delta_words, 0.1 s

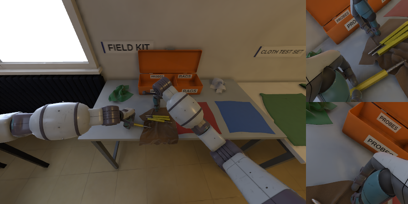R 28 604 538, 0 97 -24, -1 24 97, 6, tips 21 45 153, 30 71 154, 6 71 155. L -147 623 418, 0 100 -1, -22 -1 -98, 1, tips 25 -41 134, 27 -70 136, 8 -56 78. Base. Head 0 45. Camera 1447, 0 71 71, 100 0 0

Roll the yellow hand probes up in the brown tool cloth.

R down 1 tipaway 0 open 1t500501500i499503501m499500500 L left 6 away 2 close 1t501496499i501504498m500500500 B500500500
